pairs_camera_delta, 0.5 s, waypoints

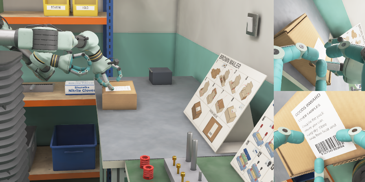R -113 -30 1765, 42 77 48, -76 59 -29, 57, tips 0 -34 137, 32 19 140, -33 19 141. L -221 -108 1818, 97 20 14, 23 -94 -25, 13, tips 0 20 134, 10 -4 131, -12 -3 130. Base. Camera 1288, 2 -96 -27

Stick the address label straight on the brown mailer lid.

R: position x=-26 y=-37 z=-107 rotation rx=+0.1 ry=+0.0 rz=+0.0 grip=+48 thumb thumb_x=+0 thumb_y=-25 thumb_z=+9 index index_x=+21 index_y=+12 index_z=+6 middle middle_x=-20 middle_y=+12 middle_z=+6 | L: position x=-10 y=-38 z=+52 rotation rx=+0.0 ry=+0.0 rz=+0.0 grip=+90 thumb thumb_x=+0 thumb_y=+40 thumb_z=+13 index index_x=+42 index_y=-26 index_z=+16 middle middle_x=-40 middle_y=-26 middle_z=+16 | base forward=+0 left=+0 turn_left=+0.0
